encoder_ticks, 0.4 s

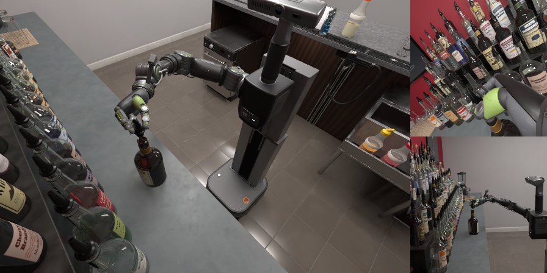R joints 110 54 96 89 110 31 -105, 609 -39 261, 19 96 -21, 98 -19 0, 12, tips 17 31 113, 19 67 113, 7 51 61, -12 47 56, -25 45 51. Torso joints 791. Camera 723 324 650, -45 -45 -77, -73 68 3
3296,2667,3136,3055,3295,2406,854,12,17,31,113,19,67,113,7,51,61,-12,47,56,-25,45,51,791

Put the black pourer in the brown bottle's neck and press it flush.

3272,2689,3124,3089,3284,2371,854,0,18,35,113,19,66,113,7,50,65,-12,47,58,-25,45,53,791
